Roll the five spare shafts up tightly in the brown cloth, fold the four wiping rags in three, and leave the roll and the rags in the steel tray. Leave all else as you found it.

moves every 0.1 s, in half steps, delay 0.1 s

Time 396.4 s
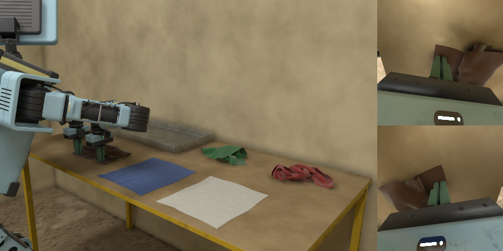C515 R402641623500600501435501424004e452577564 L370641649501600500565499576004e308576693

R486504482 L491504493
R486506482 L491504491
R487504480 L489504490
R487504480 L489504490
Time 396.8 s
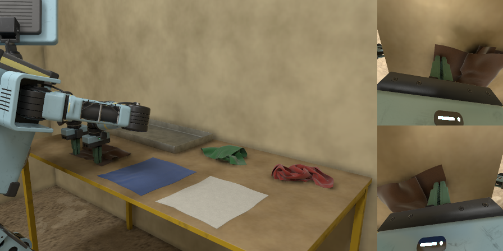C515 R400641620500600501435501424004e452577563 L368641647501600500565499576004e307576693

R486504482 L491504493
R486504484 L491504493
R490504488 L493504493
R493504491 L495504495
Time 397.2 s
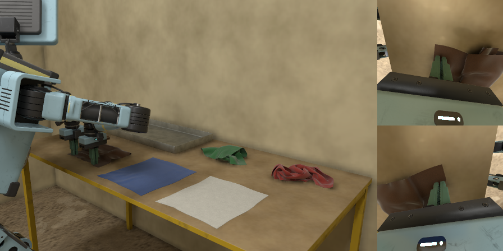C515 R397641617500600501435501424004e452577562 L367641646501600500565499576004e307577693

hold
hold
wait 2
R499504496 L496504497
L495504495
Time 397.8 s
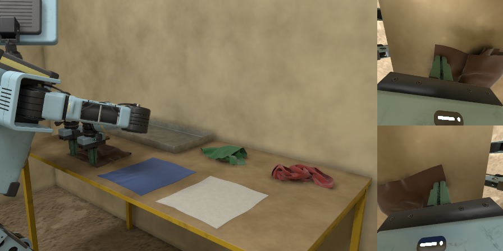C515 R396641616500600501435501424004e452577562 L366641645500600500565499576004e307577693

R497504493 L491504495
R497504492 L489504492
R496504489 L487504492
R496504487 L487504492
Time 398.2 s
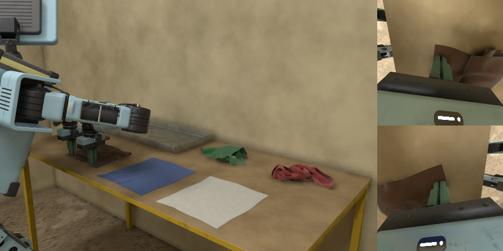C515 R396641614500600501435501424004e452578561 L365641644501600500565499576004e306577693

R496504487 L487504492
R496504489 L487504490
R496504489 L487504492
R496504489 L487504492
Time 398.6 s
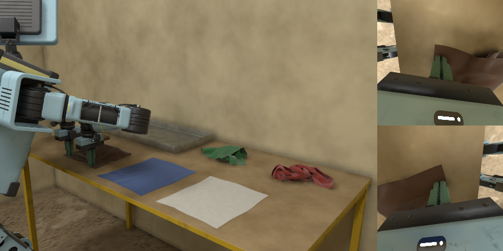C515 R395641612500600501435501424004e453578561 L362641642501600500565499576004e305577694

R497504492 L491504495
R499504494 L493504495
hold
hold
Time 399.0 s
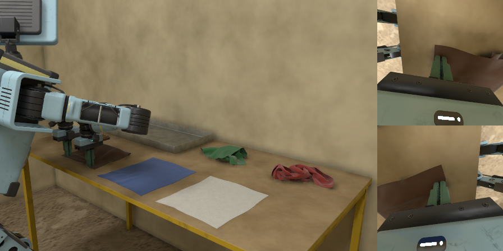C515 R394641611500600501435501424004e453578560 L361641641501600500565499576004e305578694

hold
R501500496 L498500500
R501496496 L498496500
R502488500 L500488500e501486504
R502480502500500500510 L502480502500500500510
R504476511 L507476507
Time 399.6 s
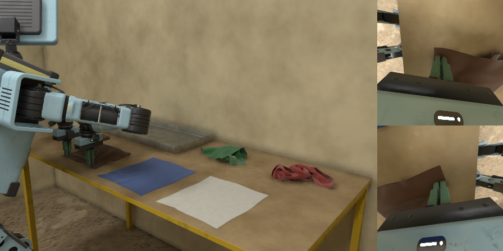C515 R395640611500600500435500424004e453578560 L360640641500600500565500576004e305577694

R509476520500500500521 L514476512500500502526
R516478531 L525476522
R521480539500500500521 L532478527500500500520
R522478544e497478518 L534480529
